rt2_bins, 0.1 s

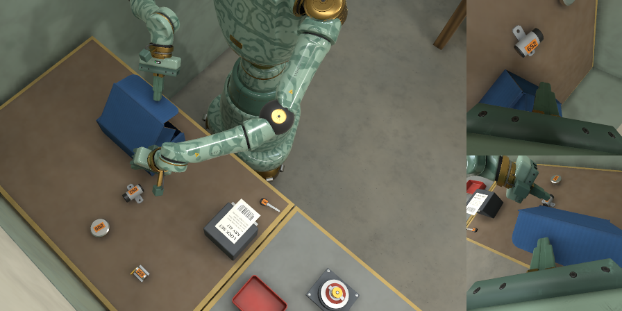R 486 18 198, 56 39 -73, 58 -82 0, 0. L 661 108 107, 34 -58 -74, 49 -56 67, 0. Base. Camera 800 675 1324, -28 -29 -91, -73 68 0

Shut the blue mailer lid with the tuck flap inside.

0 128 128 128 128 128 128 255 129 123 123 128 128 128 255 128 128 128
